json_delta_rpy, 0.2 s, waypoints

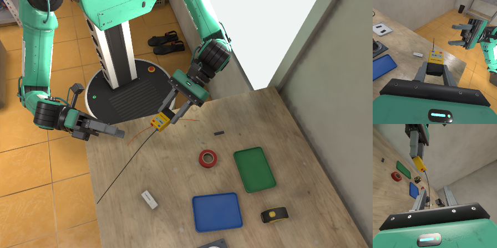R 601 -287 213, 79 61 9, 13 -30 94, 45. L 629 -138 207, 16 -83 -54, -98 -19 0, 39. Camera 942 -352 854, -35 33 -88, 58 81 7

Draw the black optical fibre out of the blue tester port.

{"right": {"position": {"x": 15.2, "y": 7.5, "z": -3.5}, "rotation": {"roll": -0.8, "pitch": -4.0, "yaw": 1.4}}, "left": {"position": {"x": 0.0, "y": 0.8, "z": 18.7}, "rotation": {"roll": 0.1, "pitch": -0.3, "yaw": -0.3}, "grip": 0.27}}
